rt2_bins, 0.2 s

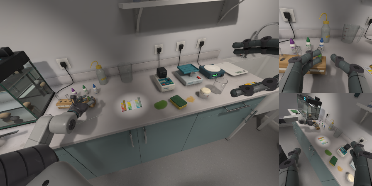R 472 -32 1297, 8 89 -45, 93 10 36, 126, tips 0 -75 146, 12 74 147, -12 74 147. L 379 602 994, 83 50 -25, 52 -86 1, 26, tips 0 22 146, 12 -21 146, -12 -21 146. Camera 131 46 1442, 63 43 -65, 52 -85 -6

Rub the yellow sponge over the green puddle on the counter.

0 128 128 128 128 128 128 0 128 128 128 128 128 128 128 128 128 145 101 137 110 151 120 203 128 128 128 128 128 128 128 128 128
